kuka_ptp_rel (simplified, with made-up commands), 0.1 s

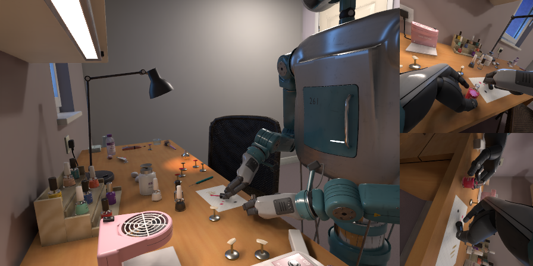R joints -5 14 -33 123 -17 -51 -35, 415 -105 21, 62 -35 -70, 49 87 0, 14, tips 15 26 124, 16 68 125, 6 43 74. L joints 0 27 -35 111 42 -21 44, 378 13 26, 0 -88 -47, -100 0 0, 20, tips 15 -23 124, 15 -72 126, 6 -43 74. Torso joints 264. Camera 668 566 339, -25 -95 -17, -96 26 -5

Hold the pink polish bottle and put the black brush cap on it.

R: PTP_REL {A1 -0.05, A2 -0.01, A3 0.03, A4 -0.44, A5 -0.11, A6 0.47, A7 0.14}
R: GRIP(14.7)
L: PTP_REL {A1 0.18, A2 -0.52, A3 -0.18, A4 -0.47, A5 -0.23, A6 0.01, A7 -0.12}
L: GRIP(24.0)
